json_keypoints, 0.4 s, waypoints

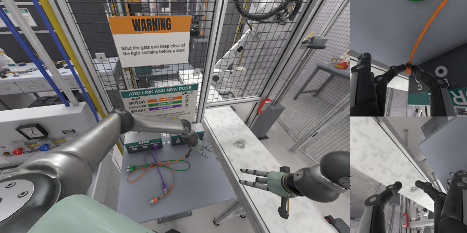R 451 -250 1085, 34 0 -94, 0 100 0, 29, tips 0 -24 145, 23 98 133, 0 22 147, -23 98 133. L 641 76 922, 44 -13 -89, 28 96 1, 9, tips 0 14 144, 23 -85 142, 0 -13 146, -23 -87 141. Base. Head 21 42. Camera 134 29 1640, 69 27 -67, 37 -93 0
{"right": {"points": [409.6, -250.2, 1197.4, 450.6, -274.4, 1084.6, 450.5, -225.8, 1084.6], "thumb": [0.0, -24.0, 145.0], "index": [23.0, 97.9, 133.2], "middle": [0.0, 22.3, 146.5], "ring": [-23.0, 97.9, 133.2]}, "left": {"points": [587.6, 90.7, 1028.0, 645.1, 89.6, 921.7, 636.8, 61.5, 921.5], "thumb": [0.0, 14.3, 144.0], "index": [23.0, -85.1, 142.3], "middle": [0.0, -12.7, 145.9], "ring": [-23.0, -86.7, 141.5]}, "base": [0.0, 0.0, 0.000], "head": [0.374, 0.733]}

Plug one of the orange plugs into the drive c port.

{"right": {"points": [409.7, -250.0, 1197.4, 450.7, -274.1, 1084.6, 450.6, -225.7, 1084.6], "thumb": [0.0, -23.8, 144.9], "index": [23.0, 102.6, 128.7], "middle": [0.0, 22.2, 146.9], "ring": [-23.0, 102.6, 128.7]}, "left": {"points": [583.7, 61.8, 1071.9, 637.8, 71.2, 964.7, 637.4, 51.2, 964.6], "thumb": [0.0, -12.2, 129.4], "index": [23.0, -85.0, 142.4], "middle": [0.0, 27.3, 120.0], "ring": [-23.0, -86.5, 141.6]}, "base": [0.1, 0.0, 0.000], "head": [0.371, 0.732]}
